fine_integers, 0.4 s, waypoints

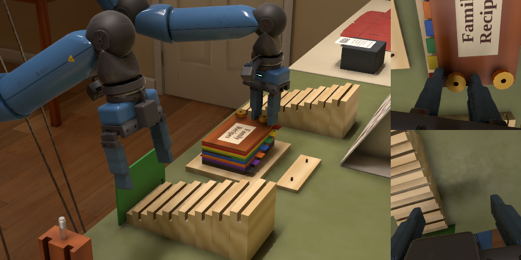R 449 -251 994, 22 -10 -97, -39 -92 0, 94. L 603 172 909, 0 0 -100, -85 53 0, 35. Base. Camera 711 -1056 1476, -19 88 -44, 98 21 -1
44925,-25124,99376,30078,-6168,3711,9400,60348,17242,90900,15270,-27447,-33,3526,0,0,0

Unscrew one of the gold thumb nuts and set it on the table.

44931,-25129,99368,30079,-6168,3711,9400,60300,17239,90910,879,-31405,-18,3526,3,2,6
